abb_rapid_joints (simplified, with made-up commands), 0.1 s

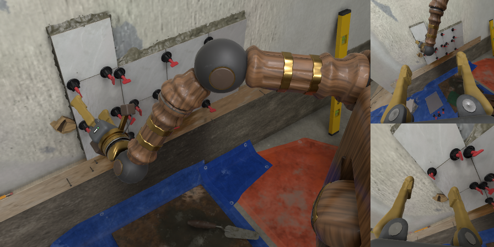R joints 103 -7 11 72 -125 -79 23, 669 -275 724, 71 -71 -1, -43 -42 -80, 79. L joints 131 40 9 136 93 -55 -14, 378 101 795, 39 -92 -7, -92 -39 -7, 100. Torso joints 157. Camera 303 345 1373, 15 -68 -72, -98 -20 0
T_ROB_R: MoveAbsJ [103.3,-7.2,10.9,72.1,-125.0,-79.1,22.8], v10, fine, tool0;
T_ROB_R: g_MoveTo 78.7;
T_ROB_L: MoveAbsJ [130.9,39.8,8.6,135.7,92.7,-54.6,-14.5], v10, fine, tool0;
T_ROB_L: g_MoveTo 100.0;
Set_torso [157.4];

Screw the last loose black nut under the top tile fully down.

T_ROB_R: MoveAbsJ [103.8,-7.9,11.9,73.7,-124.2,-81.1,23.2], v100, fine, tool0;
T_ROB_R: g_MoveTo 79.9;
T_ROB_L: MoveAbsJ [130.8,39.8,8.6,135.6,92.7,-54.7,-14.6], v10, fine, tool0;
